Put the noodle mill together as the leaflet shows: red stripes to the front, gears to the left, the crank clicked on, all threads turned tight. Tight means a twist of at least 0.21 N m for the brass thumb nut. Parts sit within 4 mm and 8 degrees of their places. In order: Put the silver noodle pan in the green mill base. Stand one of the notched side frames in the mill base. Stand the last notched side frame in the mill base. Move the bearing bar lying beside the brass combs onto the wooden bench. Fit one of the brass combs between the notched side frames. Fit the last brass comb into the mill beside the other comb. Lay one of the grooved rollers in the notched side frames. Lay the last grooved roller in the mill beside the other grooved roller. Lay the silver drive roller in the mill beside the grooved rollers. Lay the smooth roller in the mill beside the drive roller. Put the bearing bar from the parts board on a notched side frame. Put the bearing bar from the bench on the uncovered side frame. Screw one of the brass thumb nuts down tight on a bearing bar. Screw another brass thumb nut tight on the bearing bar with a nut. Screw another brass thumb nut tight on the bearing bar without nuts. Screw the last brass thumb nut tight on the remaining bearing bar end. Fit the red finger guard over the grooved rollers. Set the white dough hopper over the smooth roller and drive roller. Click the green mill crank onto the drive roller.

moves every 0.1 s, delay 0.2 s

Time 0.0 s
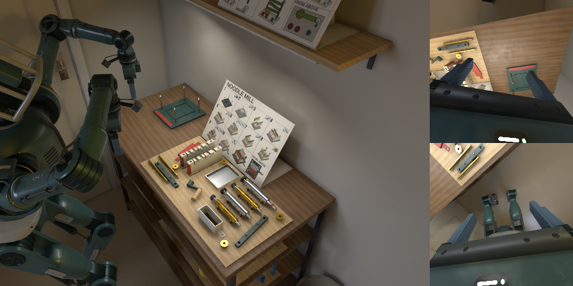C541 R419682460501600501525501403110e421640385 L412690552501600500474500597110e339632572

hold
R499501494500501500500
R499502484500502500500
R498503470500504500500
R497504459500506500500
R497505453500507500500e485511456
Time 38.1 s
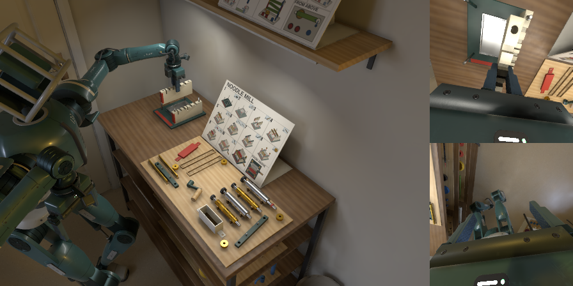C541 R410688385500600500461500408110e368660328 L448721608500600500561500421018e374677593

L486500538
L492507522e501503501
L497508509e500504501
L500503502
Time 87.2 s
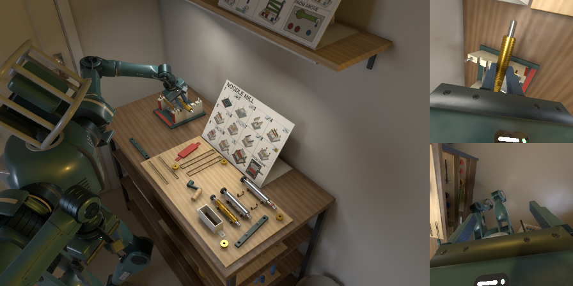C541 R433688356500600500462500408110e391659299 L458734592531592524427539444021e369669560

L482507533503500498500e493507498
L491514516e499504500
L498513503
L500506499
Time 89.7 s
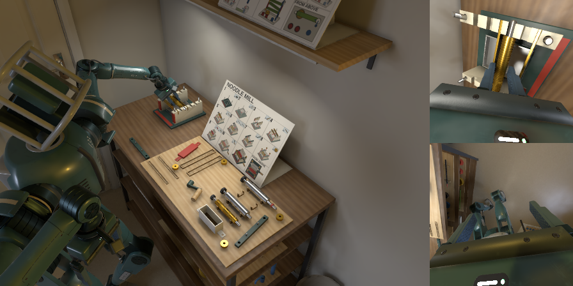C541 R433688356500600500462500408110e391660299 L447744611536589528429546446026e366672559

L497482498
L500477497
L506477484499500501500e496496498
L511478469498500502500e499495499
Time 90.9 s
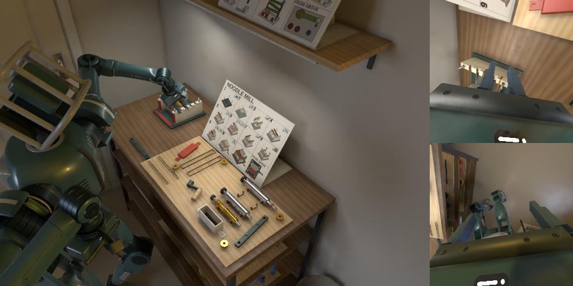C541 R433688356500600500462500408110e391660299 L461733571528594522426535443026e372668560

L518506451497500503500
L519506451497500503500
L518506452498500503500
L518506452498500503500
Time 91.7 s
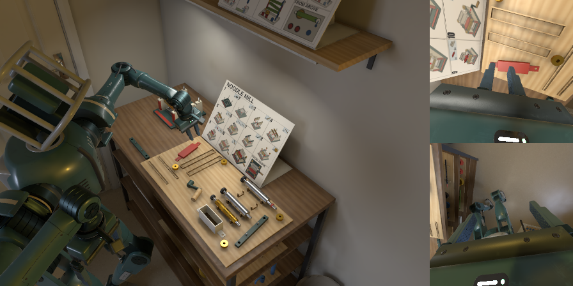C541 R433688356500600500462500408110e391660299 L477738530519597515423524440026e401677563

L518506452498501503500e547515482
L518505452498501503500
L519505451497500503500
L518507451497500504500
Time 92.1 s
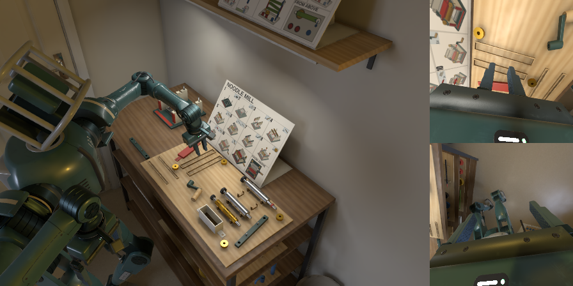C541 R433688356500600500462500408110e391660299 L485740509515598511422518440026e421685557

L518506452498500503500
L518506452498500503500
L518506451497500503500
L518506452497500503500
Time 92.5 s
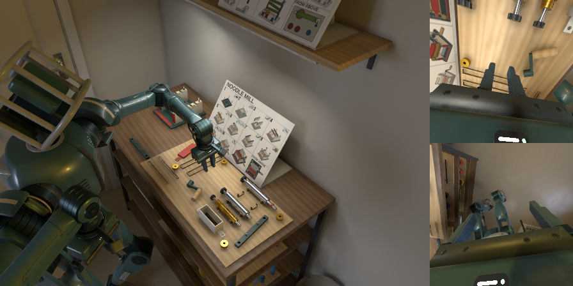C541 R433688356500600500462500408110e391660299 L494743488509599507421512439026e440691545

L518505451497500502500
L518505451497500502500
L519506452497500503500
L518507454498500503500
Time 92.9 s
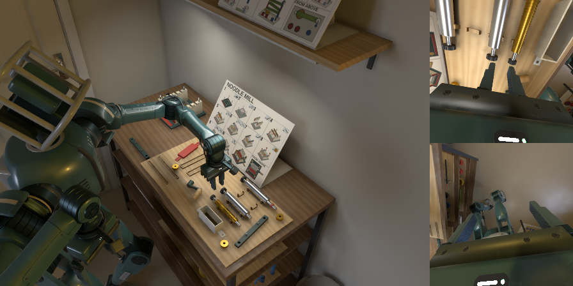C541 R433688356500600500462500408110e391660299 L502745466504600503421506439026e455695528

L513508465498500502500
L507510480
L503508493
L501503499
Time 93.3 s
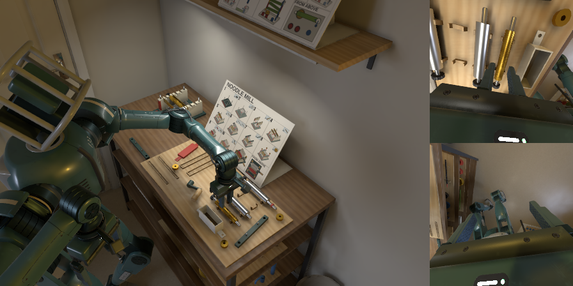C541 R433688356500600500462500408110e391660299 L509749448500600500421500439026e463697509

hold
hold
L500500500500500500510
hold
hold
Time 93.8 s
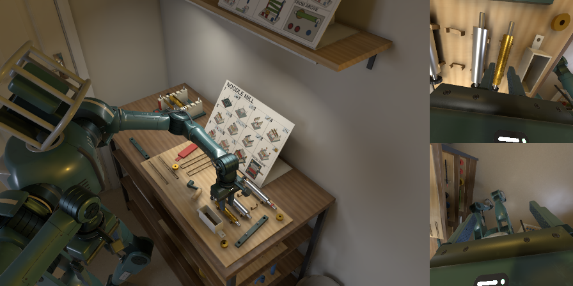C541 R433688356500600500462500408110e391660299 L509750448500600500421500439026e463698507

hold
hold
L500504501
L500509501
L500513500
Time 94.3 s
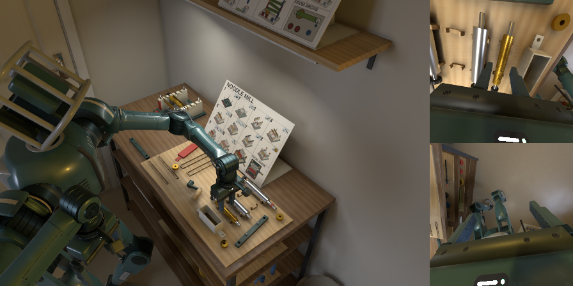C541 R433688356500600500462500408110e391660299 L509750448500600500421500439036e463698507

L500514500
L500511500
L500506500
L500502500
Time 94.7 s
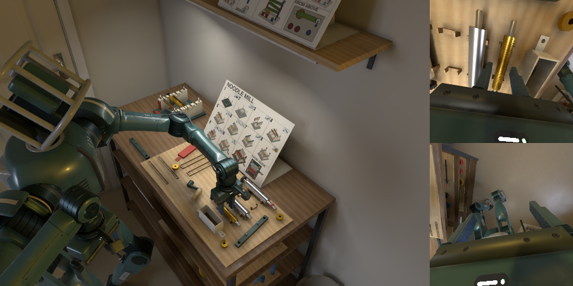C541 R433688356500600500462500408110e391660299 L509756448500600500421500439036e463700507

hold
hold
L500500500500500500464
hold
hold
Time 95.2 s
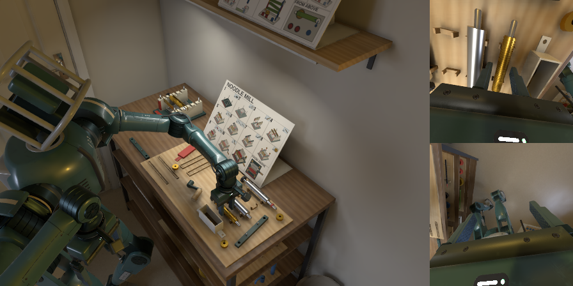C541 R433688356500600500462500408110e391660299 L509757448500600500421500439036e463701507

hold
hold
hold
L500499500
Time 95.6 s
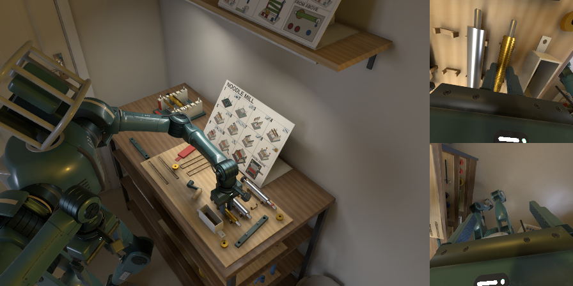C541 R433688356500600500462500408110e391660299 L509757448500600500421500439021e463701507

L500497500
L500490500
L500480500
L498474507
L492473520
L487477534500500499500
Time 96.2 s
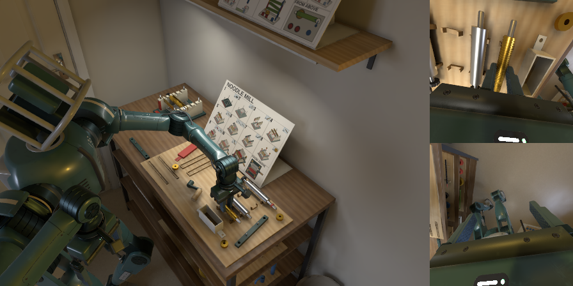C541 R433688356500600500462500408110e391660299 L509751448500600500421500439021e463699507

L483487543501500499500
L481493546
L480495547501500500500
L481494548
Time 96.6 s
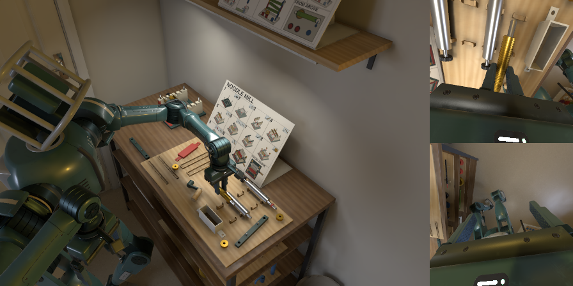C541 R433688356500600500462500408110e391660299 L503743464502600501421502439021e459695521

L481494548501500500500
L481494547501500499500
L481494547
L481493547
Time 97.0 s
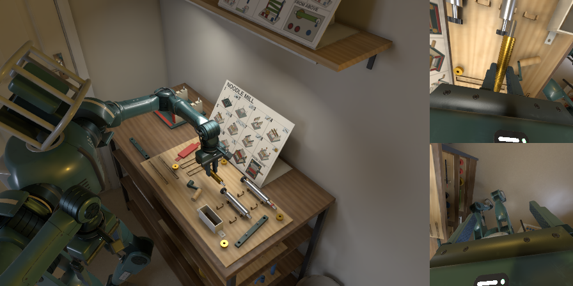C541 R433688356500600500462500408110e391660299 L494741485503600502421503439021e446693539

L481494547501500500500
L481494547501500499500
L481493547501500499500
L481493547
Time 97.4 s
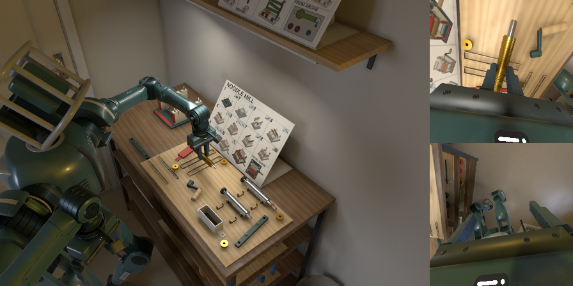C541 R433688356500600500462500408110e391660299 L485739505504600502421505439021e429688553

L481493547501500499500
L481493548
L481493548501500500500
L481493547501500500500
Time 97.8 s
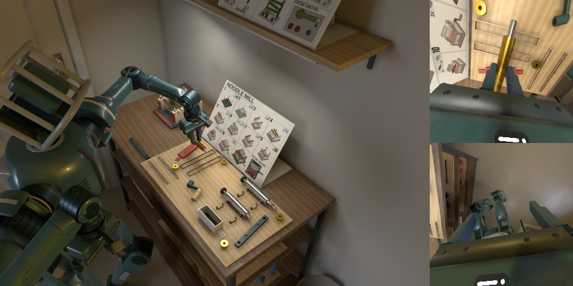C541 R433688356500600500462500408110e391660299 L476736526506600503421507439021e410681561

L481494547501500499500e463488503
L481494547501500499500
L481493547501499499500
L481493547
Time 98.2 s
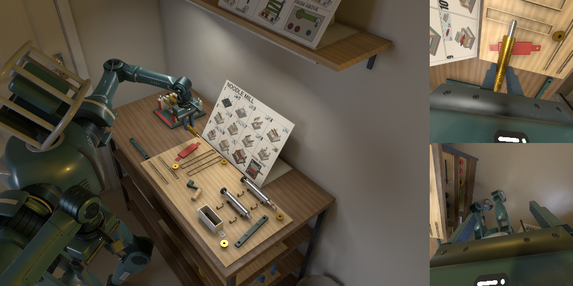C541 R433688356500600500462500408110e391660299 L467733550507600504421508439021e389673563

L481493547501500499500
L481494548e479496497
L481494547502500499500
L482493547
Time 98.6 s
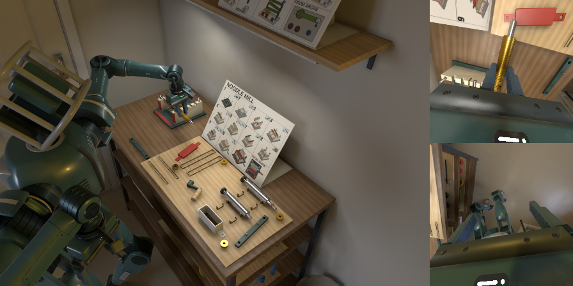C541 R433688356500600500462500408110e391660299 L459731568508600505421510439021e381670562

L481493547
L481493547501500499500
L481492548e495502499
L483500542501500499500e500506501
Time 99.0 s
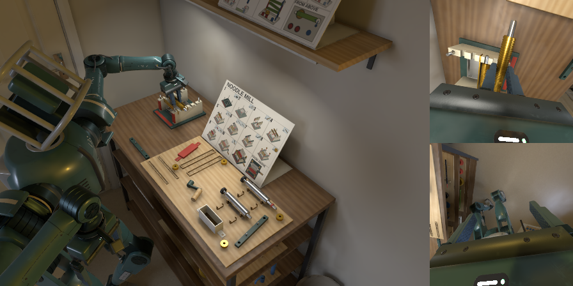C541 R433688356500600500462500408110e391660299 L450729589509599506421511439021e375668561

L487516533
L492526522
L497524509501500500500
L499516501
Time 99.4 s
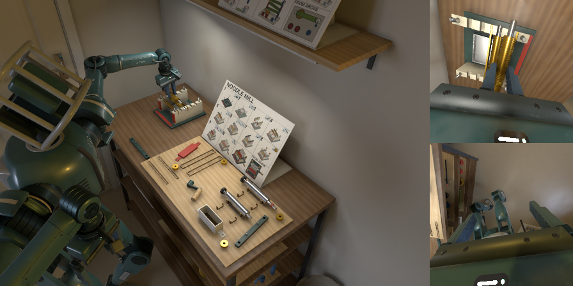C541 R433688356500600500462500408110e391660299 L443732606510599507421512439021e374670561

L500507499
hold
hold
hold
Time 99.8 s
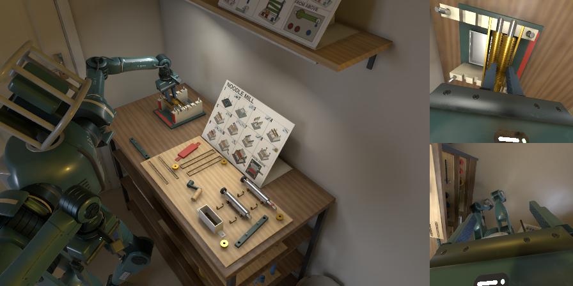C541 R433688356500600500462500408110e391660299 L442739607510599507421513439021e376671562

L500500499
L500502499
L499504499
L499505500
L500504500
L500504500
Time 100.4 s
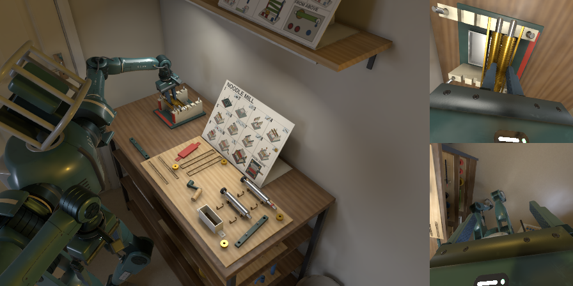C541 R433688356500600500462500408110e391660299 L442740607510599507421513439021e376671562

hold
L500500500
hold
hold
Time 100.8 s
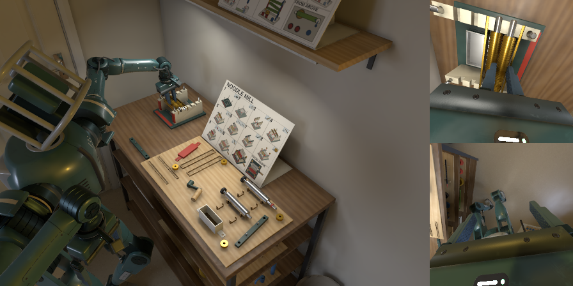C541 R433688356500600500462500408110e391660299 L442742607510599507421513439021e376671562

L500499500500500500510
L500499500500500500505
hold
hold
hold
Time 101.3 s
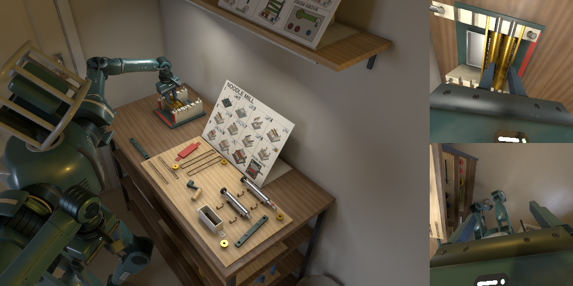C541 R433688356500600500462500408110e391660299 L442742607510599507422513439026e376671562

L499495499
L499488499
L500482498
L503480494
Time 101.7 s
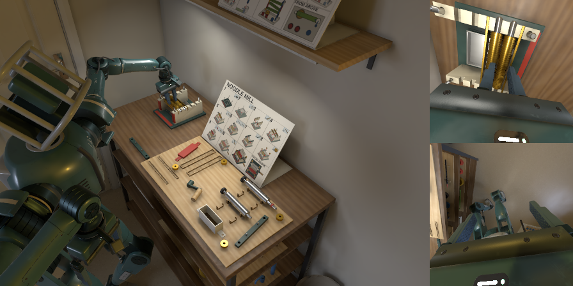C541 R433688356500600500462500408110e391660299 L442740607510599507422513439026e375671561

L510485479499501501500
L517492464498502502500e501500500
L521498457498502503500e505502501
L522501456498502503500e510502502
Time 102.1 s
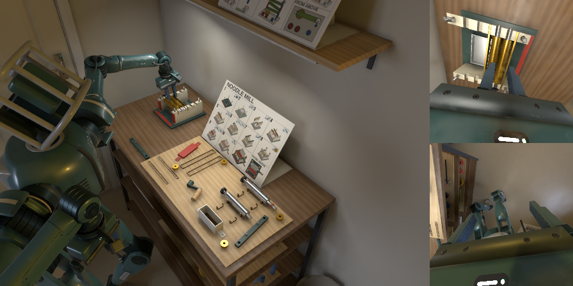C541 R433688356500600500462500408110e391660299 L444733603510599507421512440026e375669561

L522504457498502503500e512503502
L522507456498502502500
L522508456498502502500
L522508457498502503500
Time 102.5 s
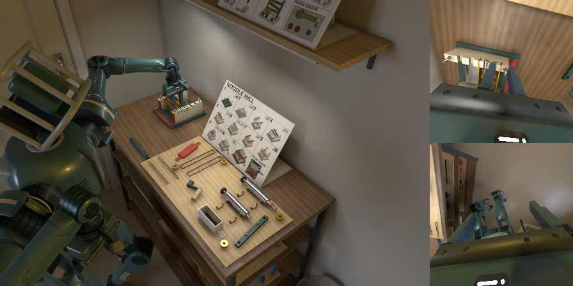C541 R433688356500600500462500408110e391660299 L454733584506600504419507442026e379670562

L522508457498502503500
L521508458498501502500
L516506468499501502500
L510504479499501501500
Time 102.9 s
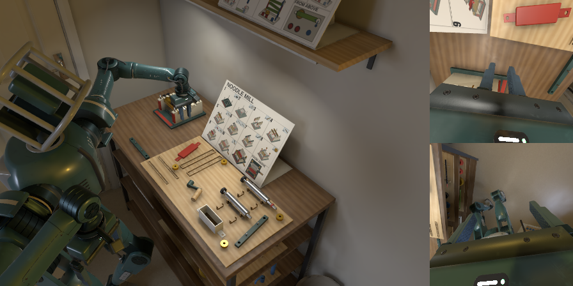C541 R433688356500600500462500408110e391660299 L464737564502600501417502444026e389673563

L505502490
hold
L500500500
hold
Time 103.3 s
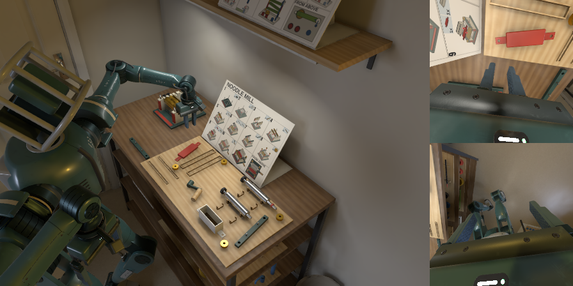C541 R433688356500600500462500408110e391660299 L469739554500600500416500445026e395675563

B499501499
B497503492
B492508480
B487513465
B483518452
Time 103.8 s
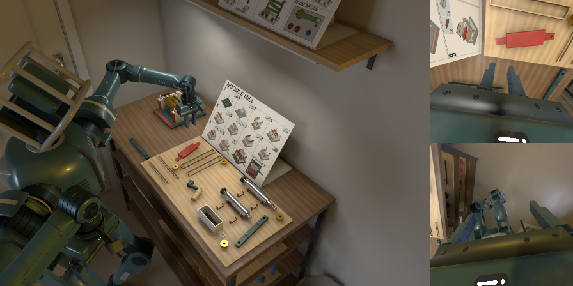C541 R431688356500600500460500408110e386660300 L471739554500600500416500447026e397675564

B479523442
B476526434
B475527429
B475528429
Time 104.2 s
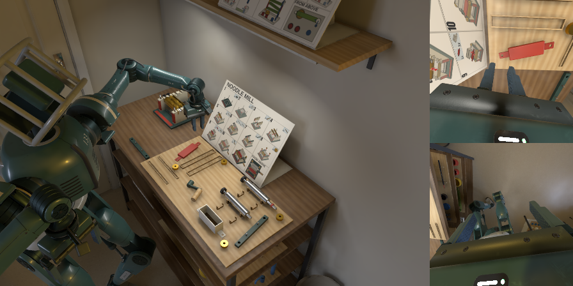C541 R415688357500600500448501414110e365660306 L480739548500600500409500458026e408675568

B476527432
B477525436
B480521444
B484517455
